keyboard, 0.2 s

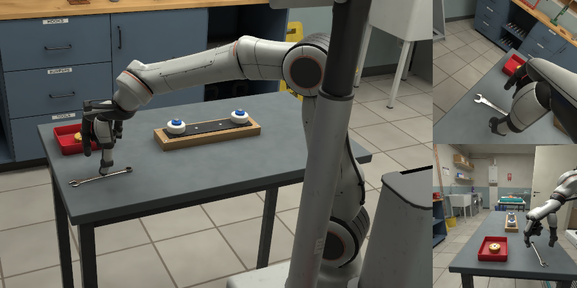R -268 731 1204, -12 99 -8, -57 0 82, 53, tips 24 14 176, 22 116 177, 9 62 105, -14 57 94, -31 56 84. Camera 791, 3 49 87, 100 -6 0

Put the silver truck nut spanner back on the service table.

> d9 r40 w5 k1 e1 j1 z10 thumb -1 -6 0 index 0 9 0
